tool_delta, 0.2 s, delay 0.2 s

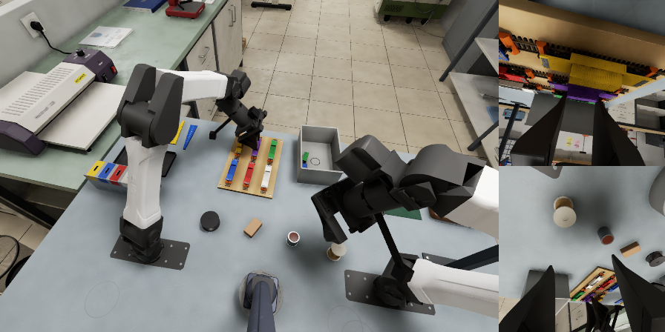R 202 504 197, -25 94 23, -85 -10 -52, 75. L 19 599 537, 67 73 -16, 21 1 98, 37. Camera 636, 0 80 59, 100 0 0

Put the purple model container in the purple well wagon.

R499500501500501501476 L500500500500500500519
